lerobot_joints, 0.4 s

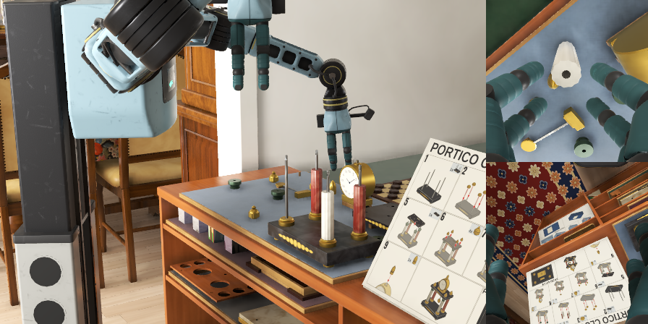R joints 128 73 -85 136 130 -109 -19, 268 -230 424, 0 0 -100, 0 100 0, 112, tips 19 -66 131, 19 66 131, -19 66 131, -19 -66 131. L joints 79 73 -101 79 -89 62 -90, 483 481 100, 10 -2 -99, -12 -99 0, 38, tips 18 27 131, 19 -27 131, -19 -27 131, -19 27 131. Torso joints 751. Base. Camera 276 -1463 603, -2 97 -25, 100 1 -2
{"right_j1.pos": 128.2, "right_j2.pos": 72.9, "right_j3.pos": -84.6, "right_j4.pos": 136.2, "right_j5.pos": 129.7, "right_j6.pos": -109.1, "right_j7.pos": -19.1, "right_grip.pos": 100, "right_thumb_x.pos": 18.6, "right_thumb_y.pos": -65.9, "right_thumb_z.pos": 131.1, "right_index_x.pos": 18.6, "right_index_y.pos": 65.7, "right_index_z.pos": 131.2, "right_middle_x.pos": -18.6, "right_middle_y.pos": 65.7, "right_middle_z.pos": 131.2, "right_ring_x.pos": -18.6, "right_ring_y.pos": -65.7, "right_ring_z.pos": 131.2, "left_j1.pos": 79.3, "left_j2.pos": 72.6, "left_j3.pos": -101.5, "left_j4.pos": 79.2, "left_j5.pos": -88.8, "left_j6.pos": 62.2, "left_j7.pos": -90.2, "left_grip.pos": 34, "left_thumb_x.pos": 18.1, "left_thumb_y.pos": 27.2, "left_thumb_z.pos": 130.6, "left_index_x.pos": 18.6, "left_index_y.pos": -27.3, "left_index_z.pos": 130.9, "left_middle_x.pos": -18.6, "left_middle_y.pos": -26.8, "left_middle_z.pos": 130.7, "left_ring_x.pos": -18.6, "left_ring_y.pos": 26.7, "left_ring_z.pos": 130.7, "t1.pos": 751.5, "forward.pos": 0.0, "left.pos": 0.0, "turn_left.pos": 0.0}

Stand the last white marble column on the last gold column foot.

{"right_j1.pos": 128.2, "right_j2.pos": 72.9, "right_j3.pos": -84.6, "right_j4.pos": 136.2, "right_j5.pos": 129.7, "right_j6.pos": -109.1, "right_j7.pos": -19.1, "right_grip.pos": 100, "right_thumb_x.pos": 18.6, "right_thumb_y.pos": -65.8, "right_thumb_z.pos": 131.2, "right_index_x.pos": 18.6, "right_index_y.pos": 65.7, "right_index_z.pos": 131.2, "right_middle_x.pos": -18.6, "right_middle_y.pos": 65.7, "right_middle_z.pos": 131.2, "right_ring_x.pos": -18.6, "right_ring_y.pos": -65.7, "right_ring_z.pos": 131.2, "left_j1.pos": 79.2, "left_j2.pos": 72.7, "left_j3.pos": -101.5, "left_j4.pos": 79.2, "left_j5.pos": -88.9, "left_j6.pos": 62.1, "left_j7.pos": -90.2, "left_grip.pos": 12, "left_thumb_x.pos": 18.1, "left_thumb_y.pos": 14.4, "left_thumb_z.pos": 130.7, "left_index_x.pos": 18.6, "left_index_y.pos": -13.8, "left_index_z.pos": 131.0, "left_middle_x.pos": -18.6, "left_middle_y.pos": -14.4, "left_middle_z.pos": 130.8, "left_ring_x.pos": -18.6, "left_ring_y.pos": 14.3, "left_ring_z.pos": 130.7, "t1.pos": 751.5, "forward.pos": -0.1, "left.pos": -0.1, "turn_left.pos": 0.0}
